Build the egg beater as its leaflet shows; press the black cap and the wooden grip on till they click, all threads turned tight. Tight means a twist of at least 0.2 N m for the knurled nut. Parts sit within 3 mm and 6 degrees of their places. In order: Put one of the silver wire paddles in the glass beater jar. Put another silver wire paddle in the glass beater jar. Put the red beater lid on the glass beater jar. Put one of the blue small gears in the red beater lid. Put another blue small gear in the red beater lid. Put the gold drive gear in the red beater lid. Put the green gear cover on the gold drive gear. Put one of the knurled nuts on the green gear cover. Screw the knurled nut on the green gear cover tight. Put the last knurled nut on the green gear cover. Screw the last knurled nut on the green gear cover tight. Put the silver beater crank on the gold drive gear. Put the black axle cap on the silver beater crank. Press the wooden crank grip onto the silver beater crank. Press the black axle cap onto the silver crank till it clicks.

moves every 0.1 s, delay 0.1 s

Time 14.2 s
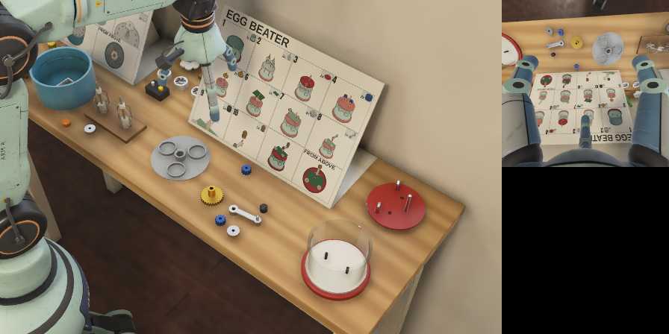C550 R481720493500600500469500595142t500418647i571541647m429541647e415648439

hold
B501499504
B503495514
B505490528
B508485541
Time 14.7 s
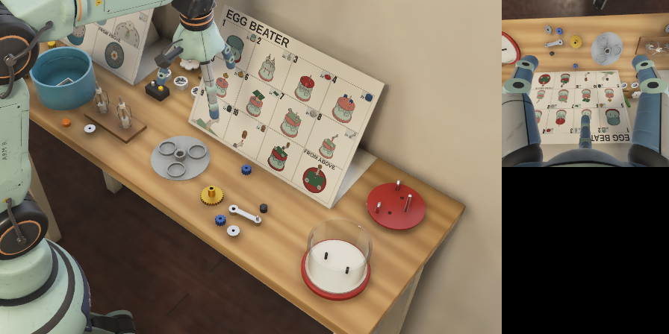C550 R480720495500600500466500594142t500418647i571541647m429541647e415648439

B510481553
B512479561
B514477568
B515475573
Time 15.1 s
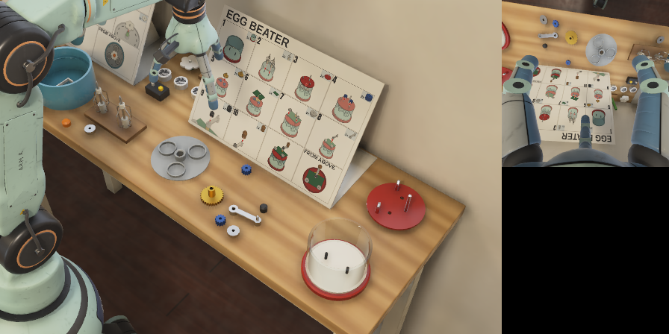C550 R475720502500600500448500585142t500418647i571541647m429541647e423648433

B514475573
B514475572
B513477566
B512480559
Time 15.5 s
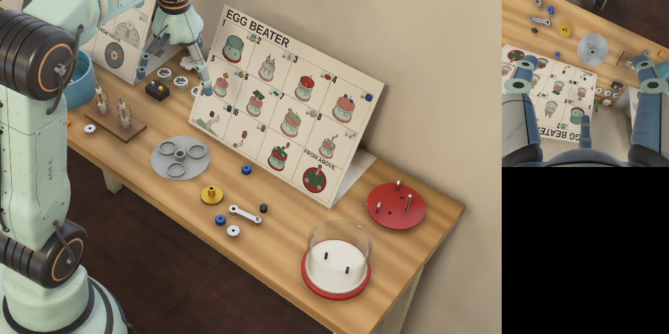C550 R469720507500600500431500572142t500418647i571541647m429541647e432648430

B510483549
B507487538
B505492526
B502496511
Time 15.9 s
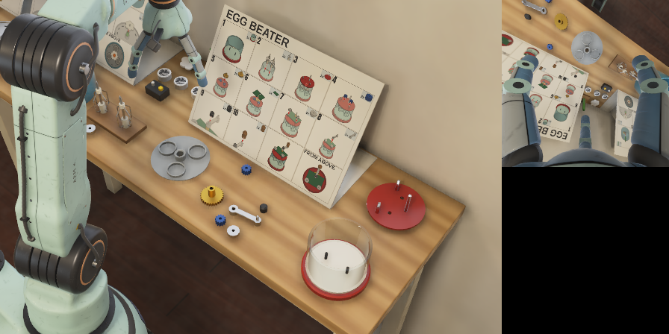C550 R464720510500600500422500563142t500418647i571541647m429541647e437648429

hold
hold
hold
hold
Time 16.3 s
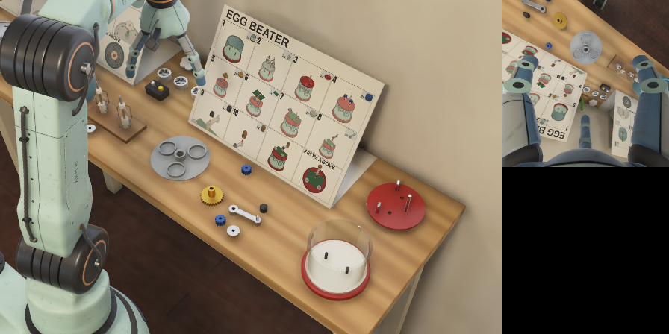C550 R464720511500600500422500563142t500418647i571541647m429541647e438648429

R500498500
R500496500t500505500i495497500m505497500
R500495500t500512500i490494500m510494500
R499495501i490494500m510494500
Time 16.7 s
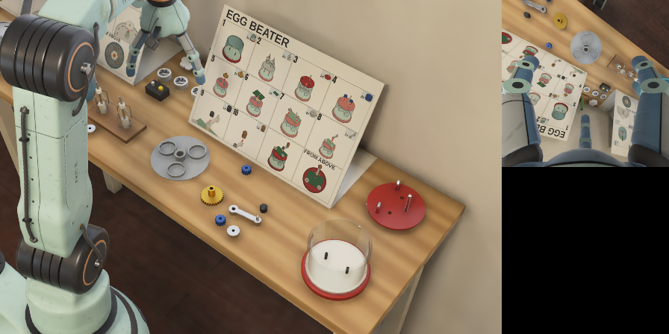C550 R464719511500600500422500563141t500421647i568539647m432539647e437648429

R498495502t500510499i491495499m509495499
R496496502t500506500i491495500m509495500
R494499503t500505500i490495500m510495500
R493501504t500505500i490494500m510494500
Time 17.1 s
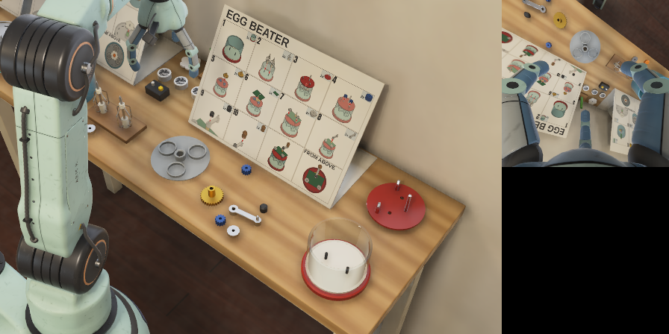C550 R462717512500600500422500563111t500434647i554531647m446531647e437648429

R492502506t500507500i490494500m510494500
R491504506t500508500i490494500m510494500
R490506507t500508500i490494500m510494500
R489507507t500508500i490494500m510494500
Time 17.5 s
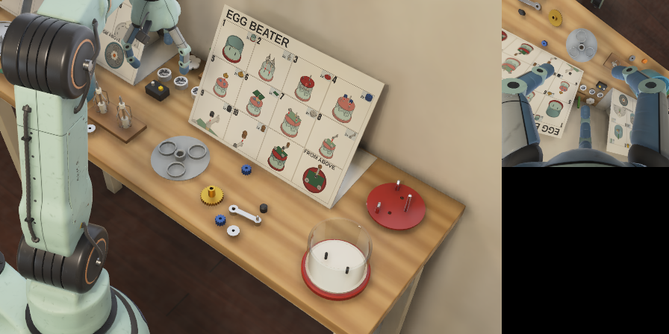C550 R458719514500600500422500563087t500443647i542524647m458524647e437649431

R487509508t500508500i490494500m510494500
R487510508t500509500i489494500m511494500
R487510508t500511500i489494500m511494500
R487511508500501500500t500512500i489494500m511494500
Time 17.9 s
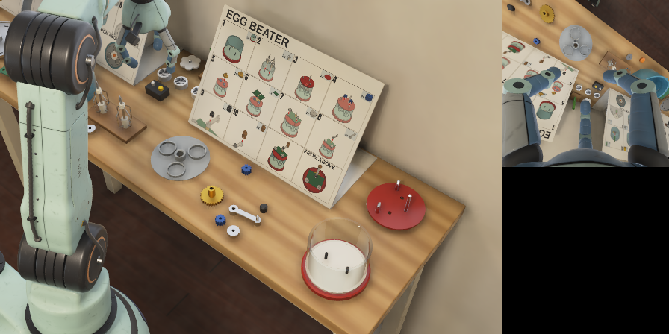C550 R453722517500600500422500563065t500452647i532518647m468518647e437649433

R487511508t500512500i489494500m511494500
R488511508t500512500i489494500m511494500
R488512508t500512500i495497500m505497500
R488512508t500512500i495497500m505497500
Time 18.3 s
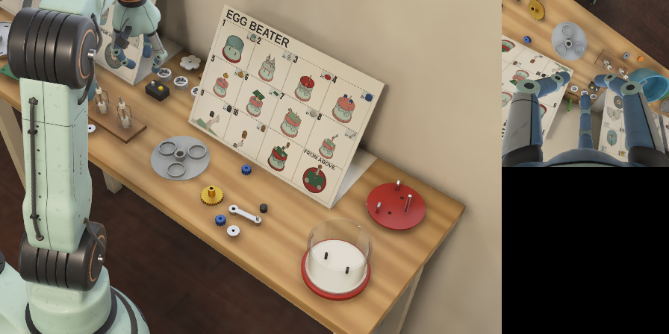C550 R448727521500600500423500564036t500467647i520512647m480512647e437650436

R488512507t500512500
R488512507t500507497i488493495m512493495
R488513507t500504500i499499500m501499500
R488513507t500502500
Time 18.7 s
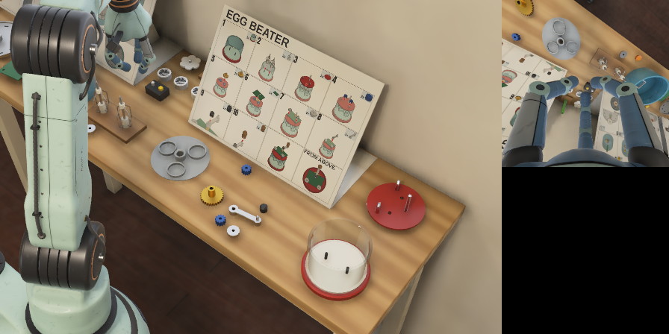C550 R442733524500600500423500564017t500480645i513507645m487507645e437651439

R489512507i505503502m495503502
R489513507
R489513507501501500500
R490513507
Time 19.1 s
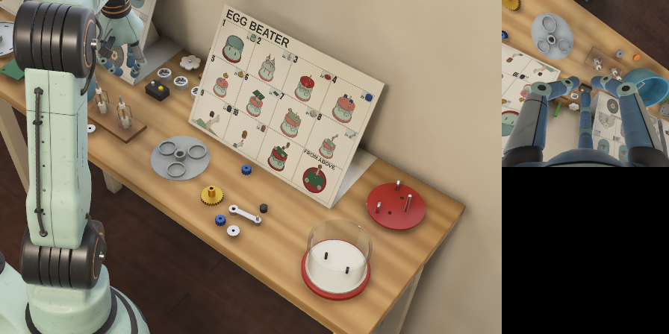C550 R437739527500600500423500564022t500481646i516510647m484510647e436652444

R490514507
R490514507
R490514506
R491514505
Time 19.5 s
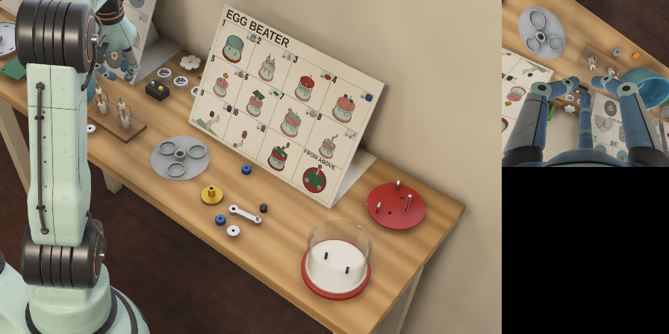C550 R433745530500600500423500564022t500481646i516510647m484510647e435654448

R492513504
R493513504
R495511503
R497509502
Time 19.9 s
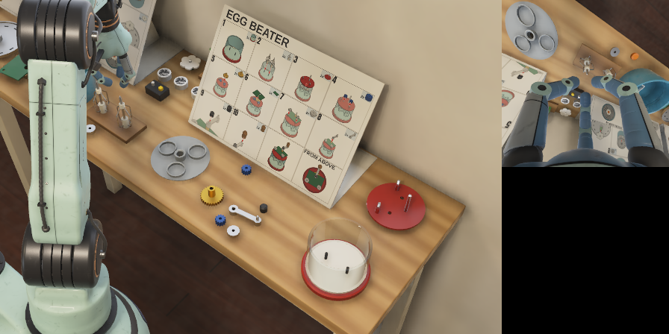C550 R429750532500600500423500564022t500481646i516510647m484510647e434655451

R498508501
R499507501
R500506501
R500504500
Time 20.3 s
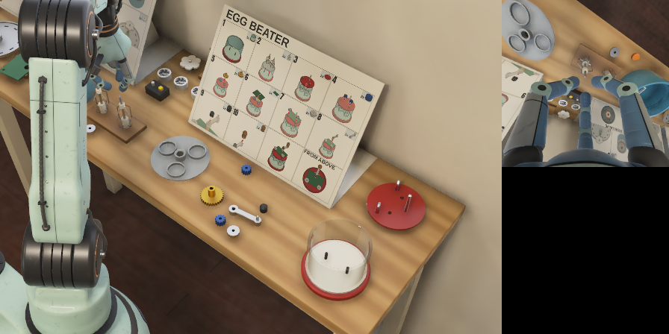C550 R429754533500600500423500564022t500481646i516510647m484510647e434656453

hold
hold
R500500500
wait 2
R501506501
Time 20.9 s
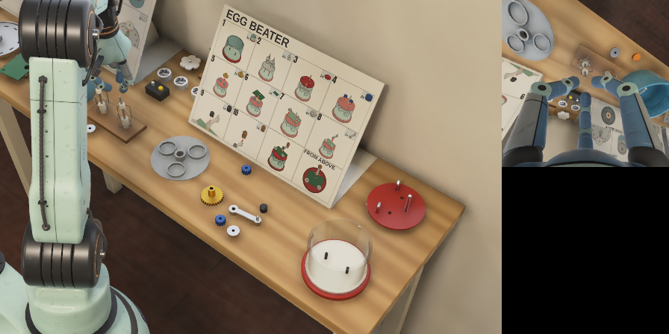C550 R429755533500600501423500564022t500481646i516510647m484510647e434656453

R501513501500501500500
R501518501
R500520501
R500518501
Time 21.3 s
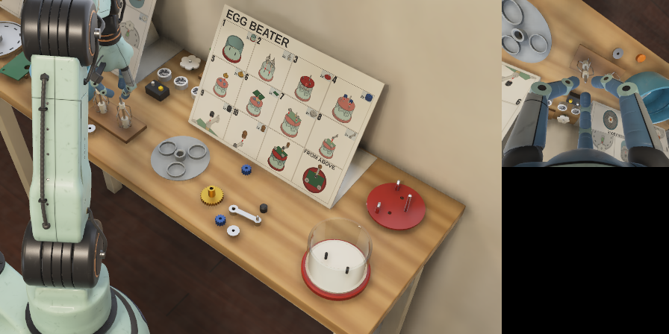C550 R429761533500600500424500565022t500481646i516510647m483510647e434658456

R500514500t500504501i495497500m505497500
R500509500
R500504500t500505500m505497500
Rt500506499i495497499m505497499
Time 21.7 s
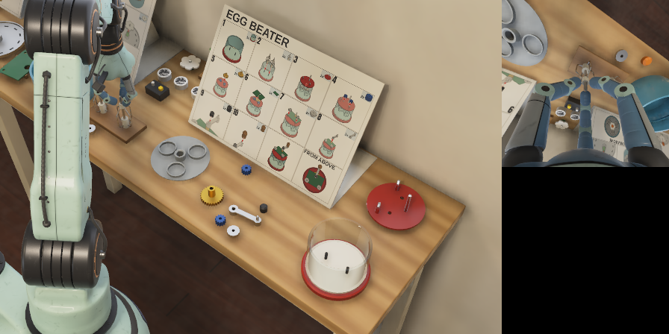C550 R429766533500600500424500565014t500484647i513508647m487508647e434659458

Rt500506500i495497500m505497500
R500500500t500505500i495497500m505497500
Rt500505500i496497500m504497500
Rt500501499i498499499m502499499
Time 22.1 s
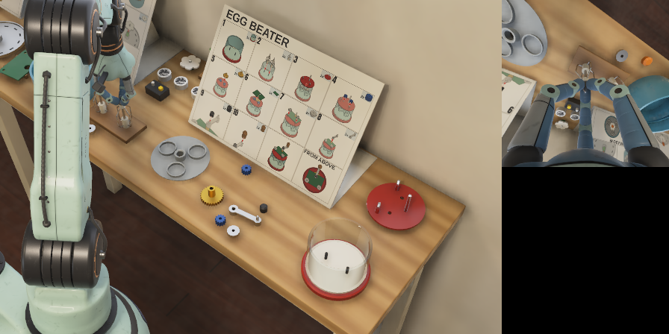C550 R429766533500600501424500565003t500490647i509505648m492505648e434659459

Rt500507496i491495494m509495494
Rt500513492i484491488m516491488
Rt500517490i480488485m520488485
R500499500t500516491m519489486
R500491500i481489487
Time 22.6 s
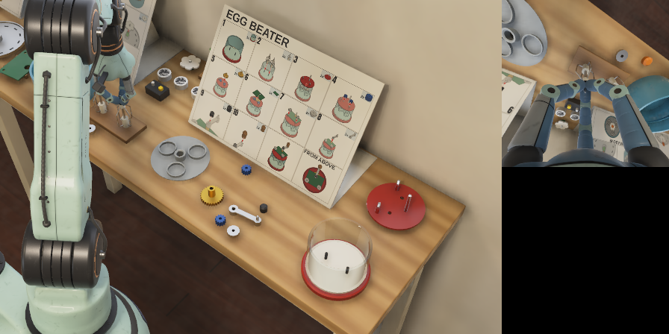C550 R429766533500600501424500565000t500492646i507504646m493504646e434659459

R501482500
R504478497
R509476492
R519476483
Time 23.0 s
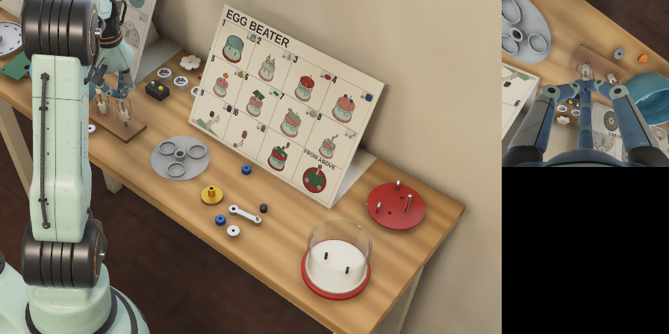C550 R430760533500600501424500565000t500492646i507504646m493504646e434657455

R529478475
R535480470
R538483468
R539485467
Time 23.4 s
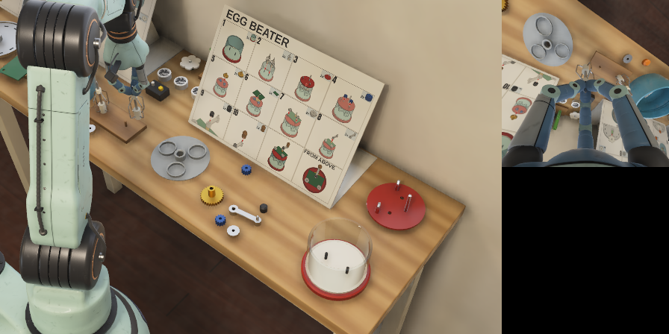C550 R441750523500600501424499565000t500492646i507504646m493504646e437652443

R538487467
R539488467
R540489467499501499500
R540490466
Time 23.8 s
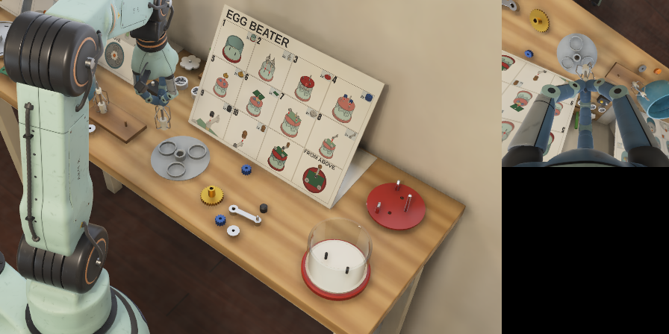C550 R459744508500600501424499565000t500492646i507504646m493504646e438648430

R540491466
R540492466
R540492467
R540493466i482488486m518489487
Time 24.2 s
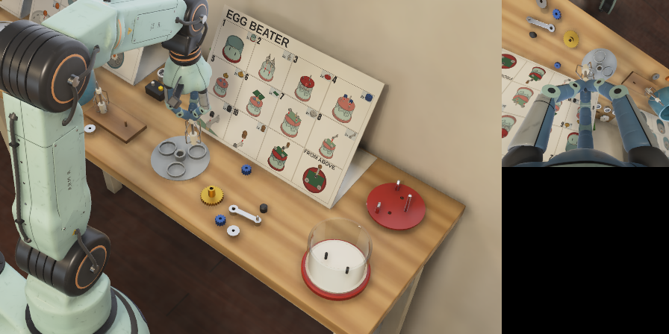C550 R478739492500600501425499566000t500492646i507504646m493504646e435647422

R540493466
R541494466
R541495467
R540495466
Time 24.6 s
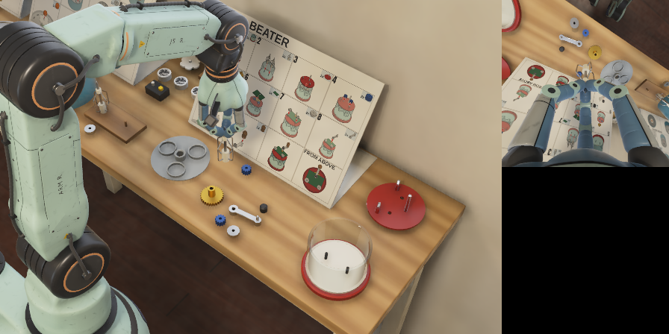C550 R494736479500600501425499566000t500492646i507504646m493504646e435647421

R541496466
R541497466499501499500
R541497466
R541498465
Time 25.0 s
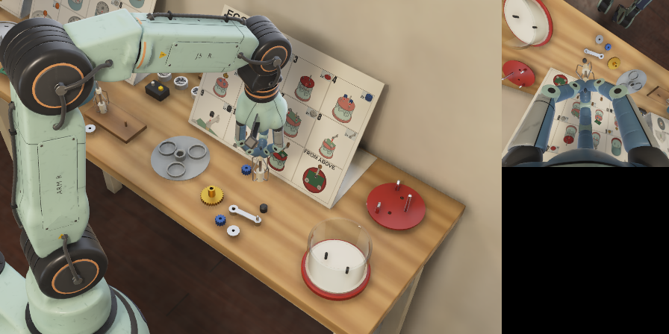C550 R512735464500600501425499566000t500492646i507504646m493504646e439647424

R541499465
R541500465
R541501466
R542503466
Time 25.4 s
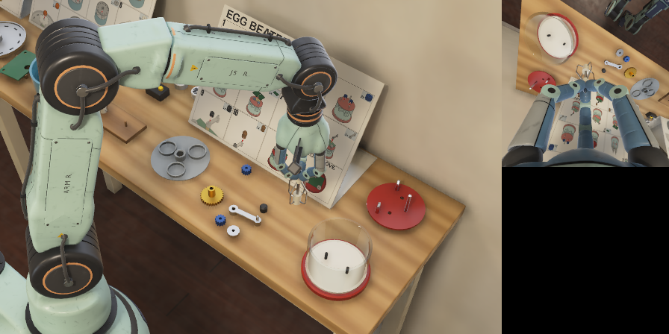C550 R532734447500600501425499566000t500492646i507504646m493504646e452651426

R541506466
R538510468
R532514473
R521516483
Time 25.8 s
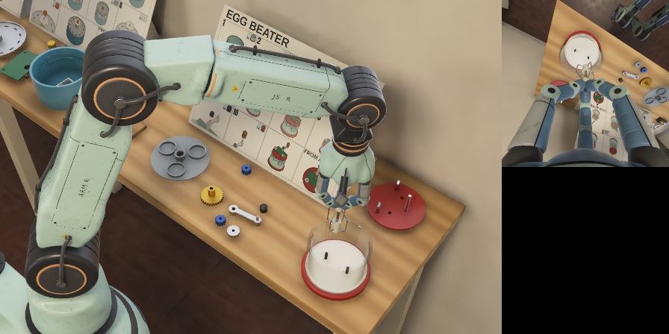C550 R549736433500600501425499566000t500492646i507504646m493504646e466656424

R510515492
R503509498
hold
hold
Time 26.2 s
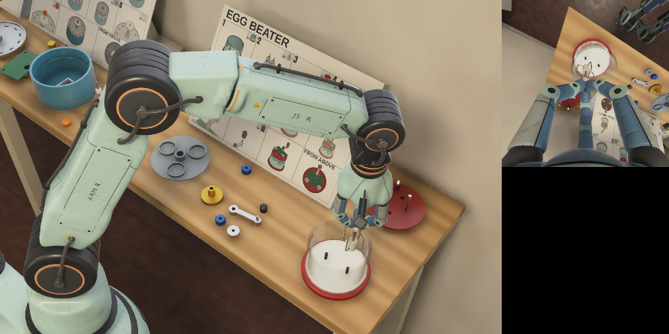C550 R553741430500600501425500566000t500492646i507504646m493504646e469657424

R500500500
Ri482487487
hold
hold
R500508502499498500500
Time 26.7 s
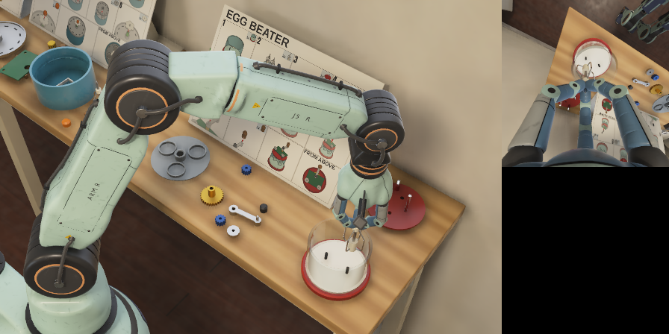C550 R553742430501600501425500566000t500492646i507504646m493504646e469657424

R500517504498495499500
R500526503
R500531501500499500500
R500531500
